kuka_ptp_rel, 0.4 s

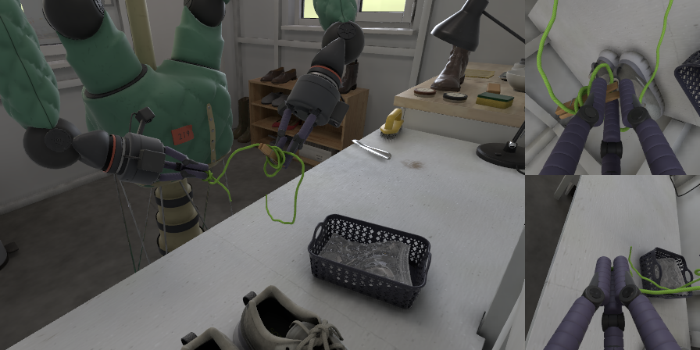R joints 37 -1 79 72 52 59 -53, 404 -163 154, 25 86 -44, 31 36 88, 4. L joints -8 42 23 84 46 36 -30, 554 -97 202, 1 -71 -70, 0 70 -71, 14. Torso joints 284. Camera 877 -496 440, -60 65 -47, 74 67 -2

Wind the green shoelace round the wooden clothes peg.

R: PTP_REL {A1 3.99, A2 16.43, A3 -5.08, A4 -16.37, A5 -6.70, A6 12.23, A7 5.07}
R: GRIP(0.2)
L: PTP_REL {A1 -0.84, A2 -5.21, A3 0.87, A4 4.69, A5 0.63, A6 -0.55, A7 0.10}
L: GRIP(0.0)
SET_torso({t1 1.0})
